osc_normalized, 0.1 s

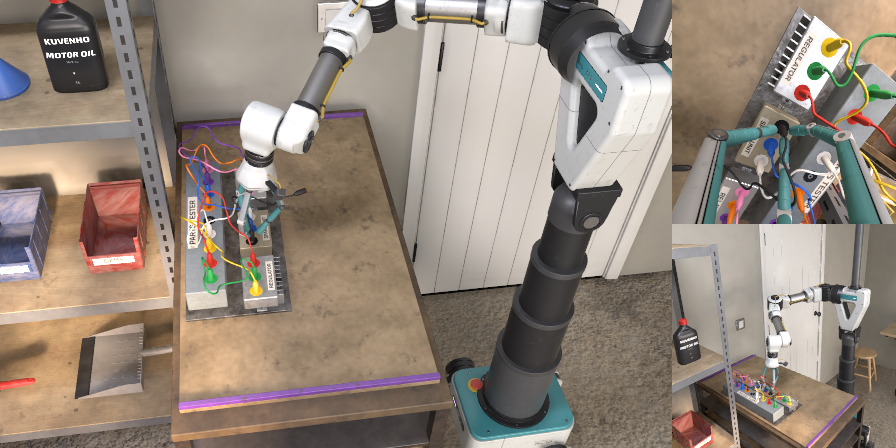R 674 -160 86, 14 0 -99, 99 -1 14, 15, tips 0 -19 199, 13 8 199, -7 4 200. Base. Camera 682 1005 1229, -12 -71 -70, -99 15 2

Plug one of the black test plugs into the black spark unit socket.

[-0.002, -0.003, -0.022, 0.000, 0.000, 0.000, 1.00, 0.000, 0.023, -0.007, -0.023, -0.015, -0.013, 0.023, -0.011, -0.014, 0.000, 0.000, 0.000]
